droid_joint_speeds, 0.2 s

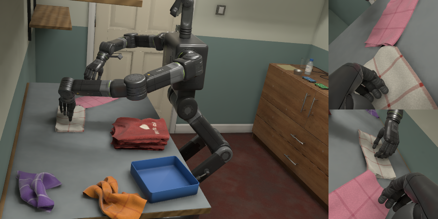R joints 71 57 -77 116 74 -44 4, 457 -121 88, 10 14 -98, 57 80 17, 38, tips 15 20 124, 21 73 125, 4 73 126, -12 73 122, -27 75 109. L joints 79 28 -84 50 119 -70 -79, 585 159 16, 0 -2 -100, 1 100 -2, 37, tips 15 -21 124, 21 -73 126, 4 -74 126, -12 -74 122, -28 -76 110. Torso joints 274. Base. Camera 586 1742 784, -26 -88 -40, -96 23 13

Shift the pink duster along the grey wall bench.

[0.00, 0.00, 0.00, 0.00, 0.00, 0.00, 0.00, 0.60, 0.000, 0.000, 0.000, 0.000, 0.000, 0.000, 0.000, 0.000, 0.000, 0.000, 0.000, 0.000, 0.000, 0.000, 0.000, -0.02, -0.02, 0.00, -0.03, -0.01, 0.01, -0.02, 0.59, -0.003, 0.006, -0.001, 0.000, 0.000, 0.000, 0.000, 0.000, 0.000, 0.000, 0.000, 0.000, 0.000, 0.000, 0.000, 0.000, 0.000, 0.000, 0.00]
